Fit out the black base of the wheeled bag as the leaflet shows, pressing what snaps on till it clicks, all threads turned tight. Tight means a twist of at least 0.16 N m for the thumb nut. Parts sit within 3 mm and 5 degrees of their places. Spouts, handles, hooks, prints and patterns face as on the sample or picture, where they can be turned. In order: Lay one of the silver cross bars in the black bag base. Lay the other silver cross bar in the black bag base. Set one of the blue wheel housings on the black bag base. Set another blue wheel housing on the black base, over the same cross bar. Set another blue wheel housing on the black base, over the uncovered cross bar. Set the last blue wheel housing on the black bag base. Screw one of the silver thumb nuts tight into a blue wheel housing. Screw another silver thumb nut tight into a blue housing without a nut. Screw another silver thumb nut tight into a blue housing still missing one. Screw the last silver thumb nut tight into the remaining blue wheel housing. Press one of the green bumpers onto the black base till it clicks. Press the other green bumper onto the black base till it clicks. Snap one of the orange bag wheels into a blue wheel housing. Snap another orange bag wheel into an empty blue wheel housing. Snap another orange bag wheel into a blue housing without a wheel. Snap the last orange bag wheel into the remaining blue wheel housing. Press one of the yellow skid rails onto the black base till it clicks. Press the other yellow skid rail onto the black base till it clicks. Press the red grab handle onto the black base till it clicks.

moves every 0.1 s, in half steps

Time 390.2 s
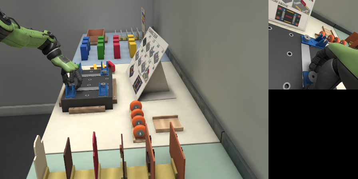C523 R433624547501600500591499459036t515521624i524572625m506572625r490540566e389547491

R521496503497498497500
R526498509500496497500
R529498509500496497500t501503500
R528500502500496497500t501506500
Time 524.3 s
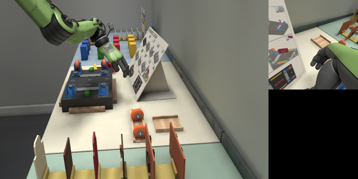C523 R490612551525594523556505418057t515511624i524582625m506583626r490540566e440551493

R561500414484454484500
R559502411481450487500
R554508410480446492500
R547514407478442496500
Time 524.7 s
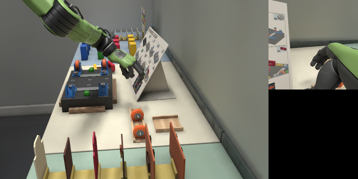C523 R501612535527594520579491439057t515511624i524582625m506583626r490540566e448538474

R534516407477442502500
R522516408476440507500
R509516413475440513500
R496516419476442517500
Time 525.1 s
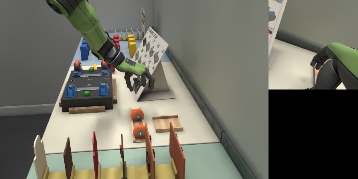C523 R507616513515598512598487487057t515511624i524582625m506583626r490540566e456520462

R487518423475446520500
R481522432480454520500
R484526457489472513500
R490526483
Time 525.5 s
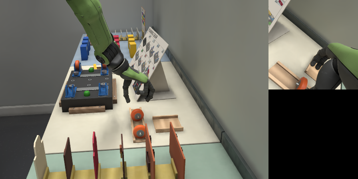C523 R504621499500600500598500521057t515511624i524582625m506583626r490540566e459511459

R494516499
R497504502500500500500
R500500500
hold
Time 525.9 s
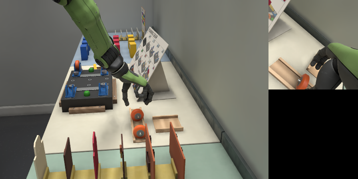C523 R503623499499600500598501522057t515511624i524582625m506583626r490540566e457514458

hold
R500506500
R500516500500498500500
R502528499
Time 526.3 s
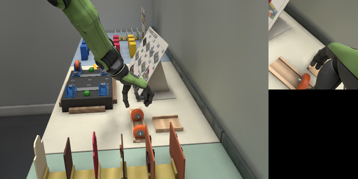C523 R503625498500600500597501523057t515511624i524582625m506583626r490540566e455517457

R502536499499498498500
R501536502
R500528503
R498520501
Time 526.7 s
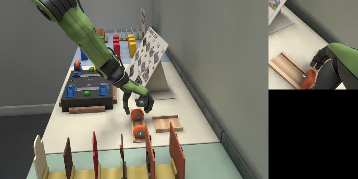C523 R503632498500600499597500523057t515511624i524582625m506583626r490540566e450526458

R498514501
R500508503
hold
R500500500
hold
Rt500505500i500496500m501495499
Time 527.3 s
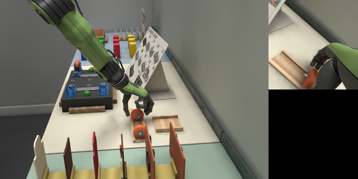C523 R503634499500600499597500523057t515511624i524582625m506583626r490540566e449528458

Ri500495500
Rt500505501i500495501m500495500
Rt500504500i500495500m500496500
Rt500504500i500495500m500496500
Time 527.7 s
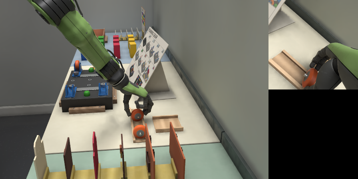C523 R503634499500600499597500523045t515516625i524576626m506577625r490540566e449528458

Rt500499500i500495500m500495500
Rt500503500i500499500m500499500
Rt501509499i500498499m500498499r500500498
Rt501512498i499497499m500497499r500500497
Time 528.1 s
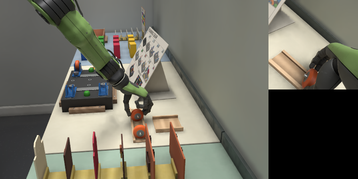C523 R504634499500600499597500523044t515516625i524574626m506575625r490540566e449528458

Rr500500497
Rt500510499i499494500m500494499r500500497
Rr500500497
Ri500494499r500500497
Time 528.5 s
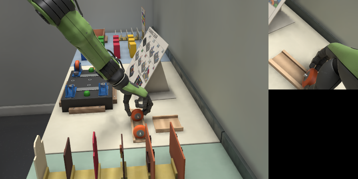C523 R503634499500600499597500523042t515518624i524574626m506575625r490540561e449528458

R502498499r500501497
R505488497499502498500
R513470493497504495500t500511498r500501498
R520442493490508490500
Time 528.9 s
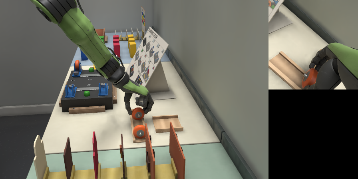C523 R505631498502600498598499522042t515517625i524573625m506575625r490541558e450525458

R521418495487512485500t501511498r500501498
R510406507490516480500
R499408523497522475500
R496426542509534471500
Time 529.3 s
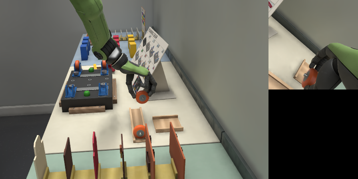C523 R508615498513599491599488512041t515518624i524574625m506575625r490542556e462507462

R499446557523546471500
R501464566531552475500
R497476568533556481500
R486488577535556490500
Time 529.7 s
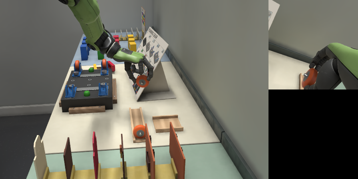C523 R509604513532595502591470470041t515518624i524574625m506575625r490542556e458518464

R474496587535554497500
R463502593531548502500
R456504593527542507500
R452500594525534511500
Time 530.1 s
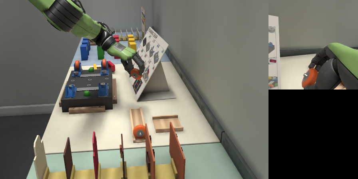C523 R501604532533594511573482434041t515518624i524574625m506575625r490542556e449538476

R450496592523528511500
R448492592519524513500
R446488590518522514500
R446484590516518516500
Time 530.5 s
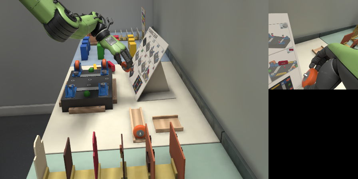C523 R490602552527594520559500419041t515518624i524574625m506575625r490542556e442548493

R445480588514516517500
R445474588513514515500
R446470586513512515500
R448466579512508513500
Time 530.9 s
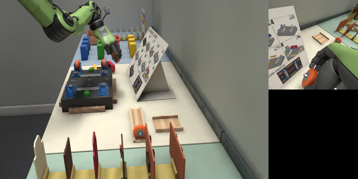C523 R478597571519594527549515414041t515518624i524574625m506575625r490542556e436552510

R451466572510506515500
R461472555508504511500
R476482535505502507500
R489492515502502503500
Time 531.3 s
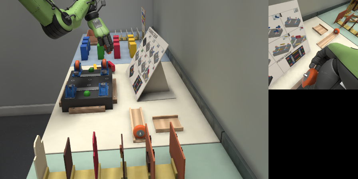C523 R470591583513594532545523414041t515518624i524574625m506575625r490542556e432552521

hold
hold
hold
R498500501
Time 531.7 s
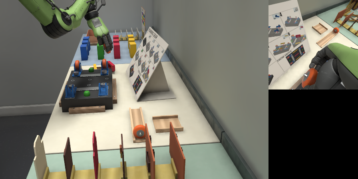C523 R470591584512594532544524413041t515518624i524574625m506575625r490542556e432552521

B496500503
B485500511
B469499523
B455499533
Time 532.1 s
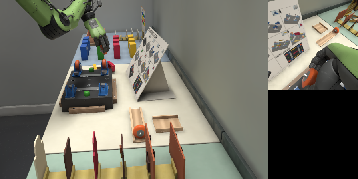C523 R464592582511594532548523415041t515518624i524574625m506575625r490542556e430552518

R496492491 B447498539
B444498541
B447498539
B455499532
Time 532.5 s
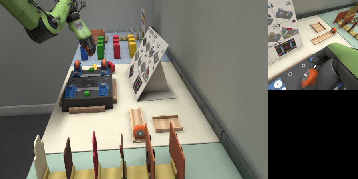C523 R449590571507594534558524422041t515518624i524574625m506575625r490542556e423552505

B469499522
B486500510
B497500496
B502500480
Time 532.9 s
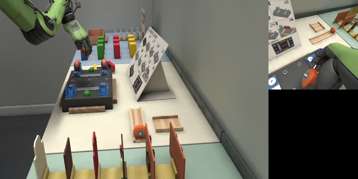C523 R447591567506594534559524423041t515518624i524574625m506575625r490542556e422552500

B501500463
R502500495 B500500449
B500500439
R501498495 B500500432
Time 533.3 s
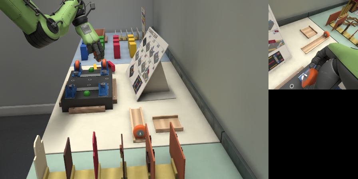C523 R465591549512594532546524414041t515518624i524574625m506575625r490542556e428552488

B500500429
B500500430
B500500436
B500500446
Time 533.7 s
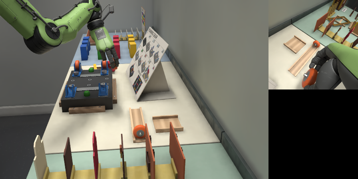C523 R482591523518594529528524407041t515518624i524574625m506575625r490542556e433552470

B500500458
B500500473
B500500489
R497498503
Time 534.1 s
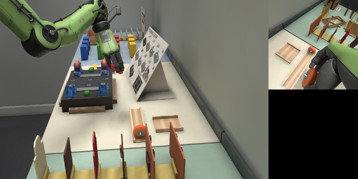C523 R487591513520594528522524405041t515518624i524574625m506575625r490542556e435552462

hold
hold
hold
R495506506500502503500t502511498i498495499m500495498r500501500
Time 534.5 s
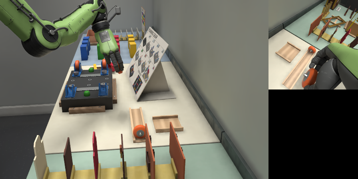C523 R486591514520594528522524405041t515518624i524574625m506575625r490542556e435552462

R487516518499504507500
R474528533498506514500
R463536547499508520500
R451538558499508523500
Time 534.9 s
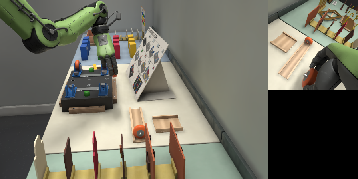C523 R480597521510596527514525404042t517518624i523574625m506575625r490543556e432552470

R444538560499508523500t500510499
R445536556497506521500
R451536545497502519500
R470534529
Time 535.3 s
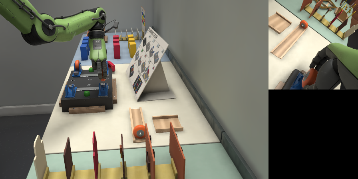C523 R468606532496597524507525403042t516517624i523574625m506575625r490543556e427550484

R488528511500502503500
R499514502t499511498
R500504500500500500500
R500500500
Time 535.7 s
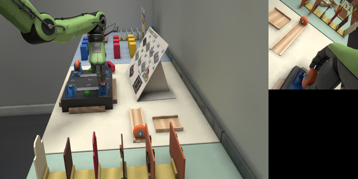C523 R468608532496597525506525403042t515518624i523574625m506575625r490543556e426549485

hold
hold
R500502500
R502504501501498498500
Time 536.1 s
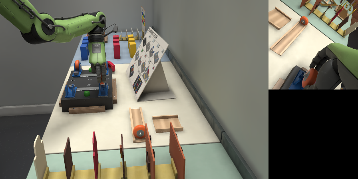C523 R468609532496597525507525403042t515518624i523574625m506575625r490543556e426549485

R502504501
R502504501
R500508503500500500500
R499512502
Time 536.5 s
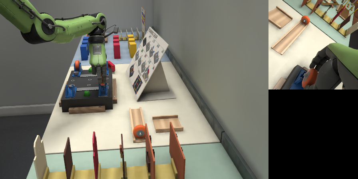C523 R468610533496597526507526404042t515518624i523574625m506575625r490543556e426549486

R500516500
R500516500
R500512500
R498512499
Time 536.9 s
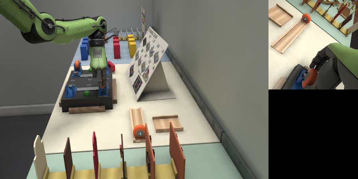C523 R468613533496597526507526404042t515518624i523574625m506575625r490543556e426549486

R500512500500500500500
R499512502
R499510502
R500510500
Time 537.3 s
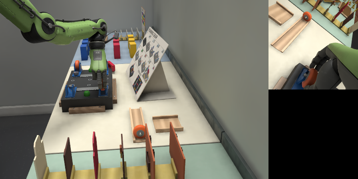C523 R468616533496596526507526404042t515518624i523574625m506575625r490543556e426549487

R500506500
hold
hold
R500500500
Rt499508499i500496499m500496499
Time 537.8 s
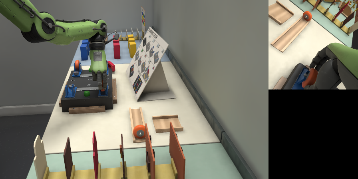C523 R468617533496596526507526404042t515518624i523574625m506575625r490543556e426549487

Rt500503500i500499500m500499500
Rt500499500i500501500m500501500
Rt501498500i500502500m500502500
Rt500498500i500503500m500502500
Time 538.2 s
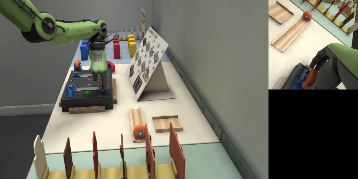C523 R468617533496596526507526404045t515516624i524575625m506576625r490543556e426549487

Rm500502500
Ri500502500r500498504
R499492502r500499505
R499482502i500501500r500499505
